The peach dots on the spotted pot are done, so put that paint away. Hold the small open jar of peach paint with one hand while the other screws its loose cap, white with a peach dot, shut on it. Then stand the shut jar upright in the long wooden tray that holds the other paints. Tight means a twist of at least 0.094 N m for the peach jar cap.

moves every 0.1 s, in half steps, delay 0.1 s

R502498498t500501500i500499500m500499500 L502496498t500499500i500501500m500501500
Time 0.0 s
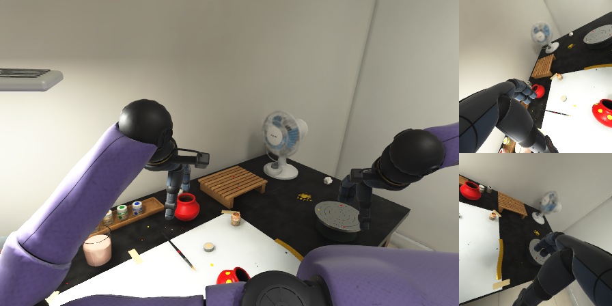C523 R572582371500600500504500600083t517489604i526592607m507592607e647534362 L481575365500600500495500400083t517511604i526408607m507408607e442582300

R502500498496506502500t500504501i500495500m500495500 L506500505500502500500t500496501i500505500m500505500
R502504498489514505500 L510506517500504500500
R500508498479524508500t500507501i500495500m500495500 L519514532500508500500t500493501i500505500m500505500e497498528
R500514496469534511500i500495500m500495500 L526520547500512500500i500505500m500505500e498496538
R501520490460544514500t500505501i500498500m500499500 L532524561502518500500t500495501i500502500m500501500e498492542
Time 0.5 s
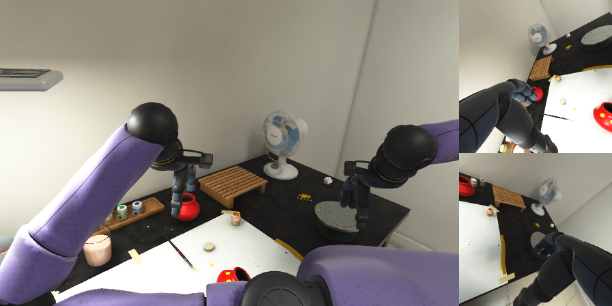C523 R572584370494599485521516596074t517496606i526586607m507586607e646537364 L484578372500600499489499401074t517504606i526414607m507414607e442581305

R500522482453554514500t500511501i500492500m500496500 L537530572502524500500t500489501i500508500m500504500
R498522476447560509500t500504500i500497500m500499500 L541534578502530500500t500496500i500503500m500501500
R497520472445560505500t500508500i500493500m500497500 L543536578500532500500t500492500i500507500m500503500
R495514469446560501500t500495499i500501500m500501500 L543534578500534500500t500505499i500499500m500499500
R493508467446560499500 L543534580502536500500e514478564
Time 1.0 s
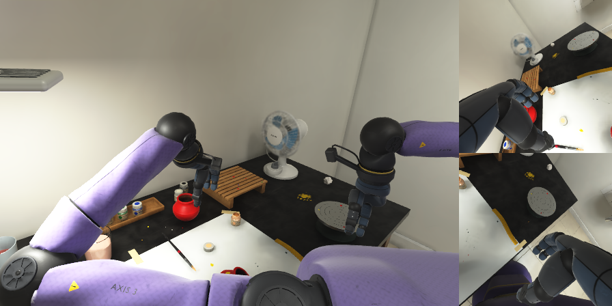C523 R570589363468581451563557553062t517504606i526581607m507581607e645546370 L495588394500600499461499408062t517496606i526419607m507419607e443577320

R491504465444558495500 L541534580502536500500
R491498465443556489500 L541534578502538500500
R489494467441554484500e495524512 L541538578502538500500e529474573
R487486467440552480500t500499500e497532512 L541540578502536500500t500501500e531470573
R485478468440548478500e495540516 L537540572502532500500e539478572
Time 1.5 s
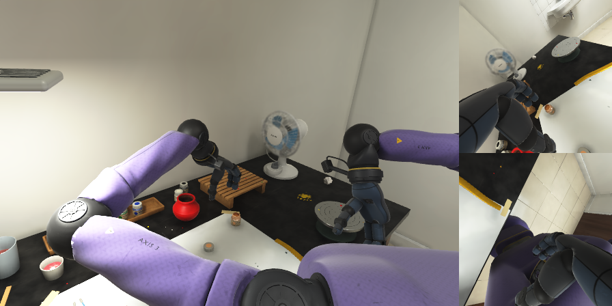C523 R566588355447557437580559487069t517498605i526583607m507583607e644552373 L505598414500600499434500425069t517502605i526417607m507417607e448572335

R483476472438544474500e495540514 L536550568502530500500e542484568
R482470474437540470500e493536511 L531550555502526500500e543484558
R484466478435536468500e495538510 L522550540502520500500e533494551
R483464484435532466500e495538510 L517546530502514500500e528502539
R483462490433528464500e495538510 L512538519500510500500e525502530
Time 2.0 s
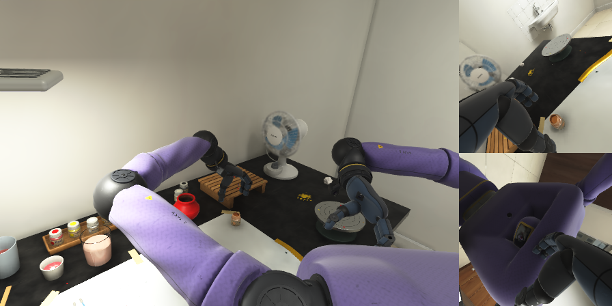C523 R560579348434534433572503430070t517497605i526583607m507583607e643563376 L513614431500600500417500444070t517503605i526417607m507417607e460567353

R482458498431524461500 L509526511500506500500e518500522
R482458504431520461500 L505516507e511506515
R481458510431514461500 L504506502502502500500
R482460518429510461500
R483462527429504461500 L502496496
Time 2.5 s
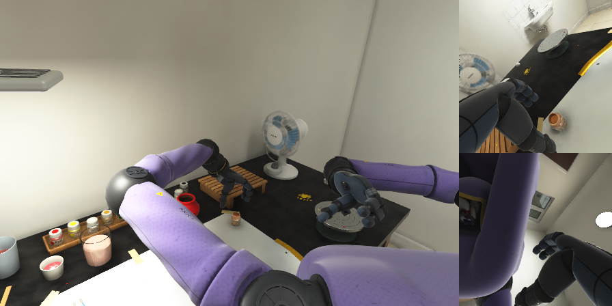C523 R554568351431515429547434441070t517497605i526583607m507583607e642574378 L514619433500600500415500447070t517503605i526417607m507417607e462568356

R483464533427500461500
R480470538427496463500e496536500
R482476544427494465500
R481480550427490467500e496554500
R483488557427486469500e496562498 L502498498
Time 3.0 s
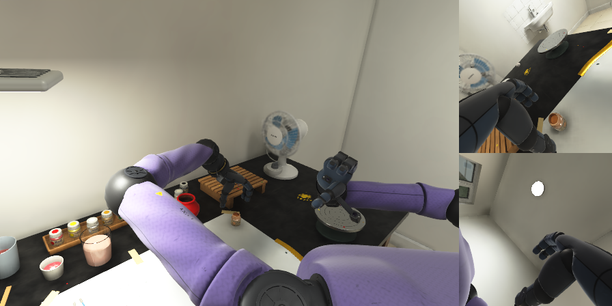C523 R549560361435491424519402496070t517497605i526583607m507583607e641582378 L514619433500600500415501447070t517503605i526417607m507417607e461568356

R482496561426484471500
R482502561426482473500
R482512563426480477500
R482522567426478479500
R482532567425478481500e497536492
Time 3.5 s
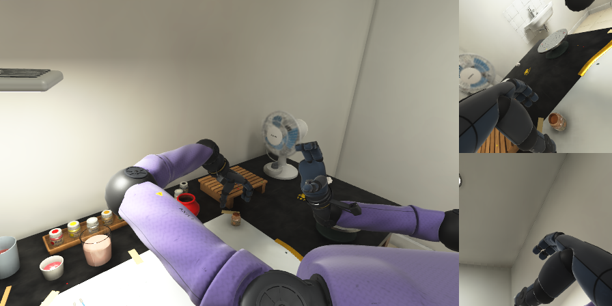C523 R543561382442451434485427567070t517497605i526583607m507583607e640598377 L514619433500600500415500447070t517503605i526417607m507417607e461568356

R484538565423478485500e497536492
R485544557429478489500e497536490
R485546549436480492500
R488540537448484495500
R493534528458486496500
